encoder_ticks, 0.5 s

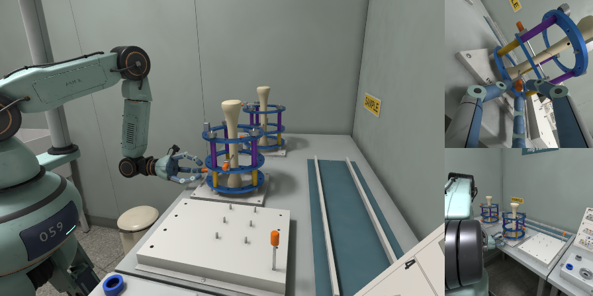R joints -63 67 123 -117 100 -110, 372 303 22, 100 2 0, 2 -87 49, 28, tips 0 -22 147, 19 11 147, -19 11 147. Torso joints 313. Base. Camera 675 -369 349, -29 90 -33, 96 29 -6
1333,2814,3450,715,3183,792,28,0,-22,147,19,11,147,-19,11,147,313,0,0,2048

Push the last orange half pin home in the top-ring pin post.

1271,2703,3512,763,3052,981,30,0,-23,147,20,11,147,-20,11,147,313,0,0,2048
